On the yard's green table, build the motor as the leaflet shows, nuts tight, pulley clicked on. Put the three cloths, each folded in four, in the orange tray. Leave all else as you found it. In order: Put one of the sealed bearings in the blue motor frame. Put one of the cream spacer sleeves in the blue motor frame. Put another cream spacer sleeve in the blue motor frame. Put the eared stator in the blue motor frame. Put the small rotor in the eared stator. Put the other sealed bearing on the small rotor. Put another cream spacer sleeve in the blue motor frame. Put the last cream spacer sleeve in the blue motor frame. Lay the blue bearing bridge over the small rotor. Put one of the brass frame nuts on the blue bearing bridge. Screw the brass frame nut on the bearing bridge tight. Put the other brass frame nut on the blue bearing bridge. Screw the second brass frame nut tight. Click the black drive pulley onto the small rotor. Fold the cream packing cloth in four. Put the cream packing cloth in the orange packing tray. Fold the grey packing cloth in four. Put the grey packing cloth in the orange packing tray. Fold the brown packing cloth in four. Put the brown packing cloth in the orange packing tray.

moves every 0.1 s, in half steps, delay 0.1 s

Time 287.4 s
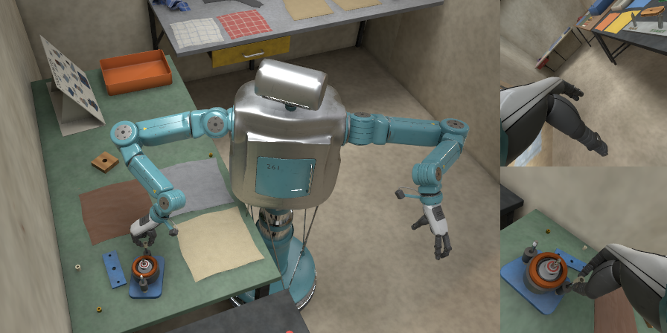C547 R422846481500600500401500487004t515534625i516559626m506545564e406782543 L645807462500600500456500590096t515512623i521394624m504394625e676772544

R500510500
R500512500
R500512500
R500512500
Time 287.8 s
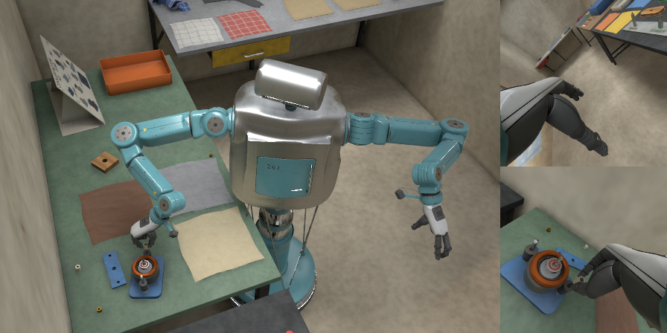C547 R422848481500600500401500487003t515534625i516559626m506545564e406783543 L645807462500600500456500590096t515512623i521394624m504394625e676772544

R502512500
R502512500
R500512500
R500512500
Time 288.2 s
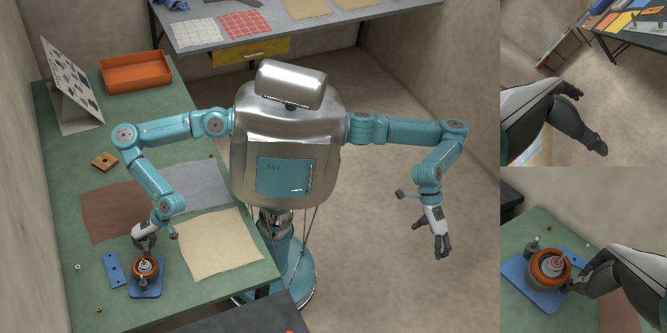C547 R422851481500600500401500487003t515534625i516559626m506545564e407785542 L645807462500600500456500590096t515512623i521394624m504394625e676772544

R502512500
R502510500
R500512500
R500512500t500507498i501491497
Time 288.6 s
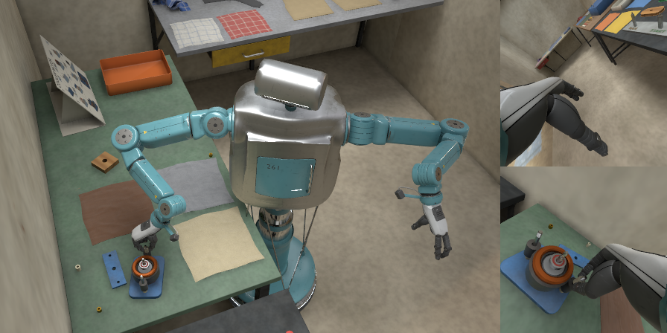C547 R422853481500600500401500487003t515534625i516560626m506545564e407786542 L645807462500600500456500590096t515512623i521394624m504394625e676772544

R500508500t500505498i501493498
R500506500
R500506500m500499501
Rt501506499
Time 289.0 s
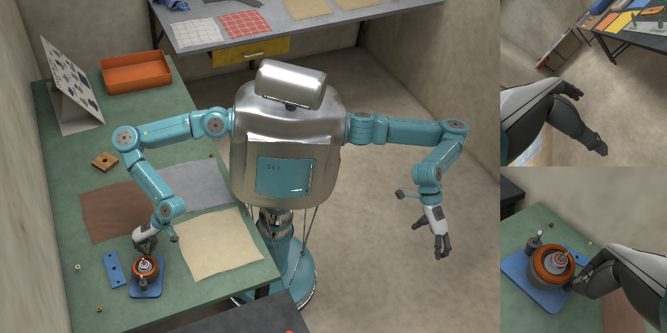C547 R422855481500600500401500487004t515534624i516559626m506545564e407786542 L645807462500600500456500590096t515512623i521394624m504394625e676772544

R502502500
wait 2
R500502500t501505498i501494498
Rt500502500i500498500
Rt500499500i500501500
Rt500498500i500501500
Rt500498500i500502500
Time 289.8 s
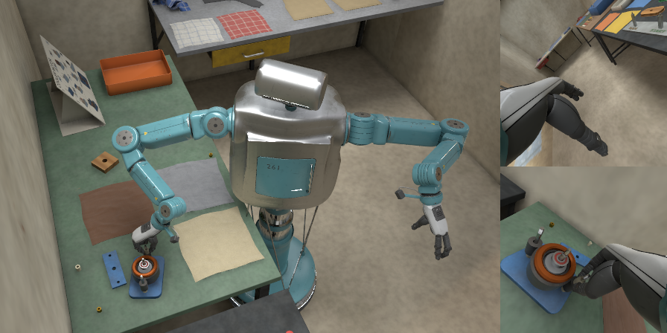C547 R422855481500600500401500487005t515533625i516561626m506544565e407787542 L645807462500600500456500590096t515512623i521394624m504394625e676772544

Rt500497500i499502500
Rt500495500i499506500m500500501
Rt500492500i499509500m500498504
hold
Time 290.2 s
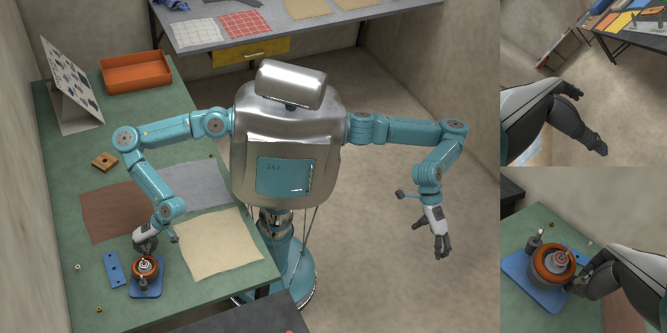C547 R422855481500600500401500487011t515529625i515565626m506544566e407787542 L645807462500600500456500590096t515512623i521394624m504394625e676772544

Rm500498504
Ri500501499m500500502
Rt501499500m500500502
Rm500500502
Rm500500502
Rm500500502
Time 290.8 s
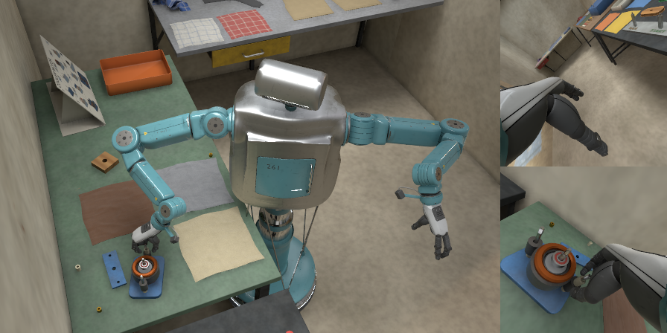C547 R422855481500600500401500487018t515523625i515571625m507542572e407787542 L645807462500600500456500590096t515512623i521394624m504394625e676772544

Rm500501502
hold
R500496500m500501502
R500492500m500502502
R500482500
R500470500m500501500
